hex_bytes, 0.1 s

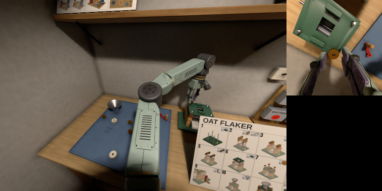R 323 374 517, 0 100 0, -96 0 -27, 38. Base. Camera 550, 0 56 83, 100 0 0

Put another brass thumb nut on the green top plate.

7E68AD7BD8007FF755AF1800800800
